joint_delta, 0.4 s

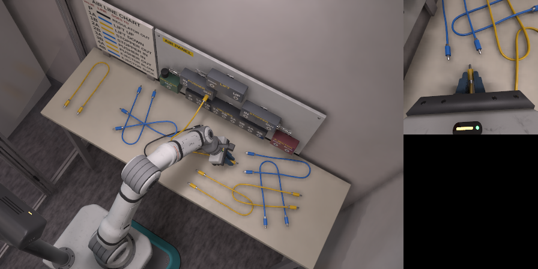R joints 10 27 106 -51 42 100, 601 -211 877, 17 -56 -81, -95 -30 1, 13. Torso joints 371. Base. Camera 12 -357 2536, 35 17 -92, 53 -85 4

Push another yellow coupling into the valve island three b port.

R503444473562533380487 B500500500
